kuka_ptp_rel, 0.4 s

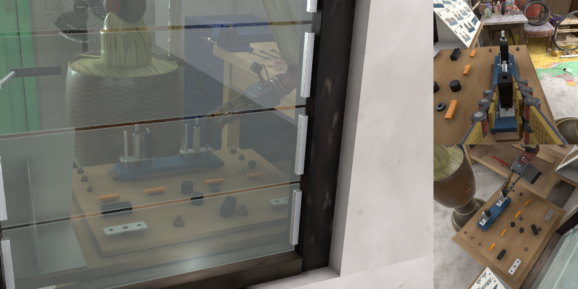R joints -36 38 32 84 -44 83 -19, 485 90 130, -7 -91 -41, -100 8 0, 20. Torso joints 259. Base. Camera 1772 -566 596, -83 43 -34, 45 89 2

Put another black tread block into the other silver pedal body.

PTP_REL {A1 0.00, A2 1.87, A3 0.44, A4 -1.11, A5 -0.12, A6 -0.87, A7 0.86}
GRIP(0.5)
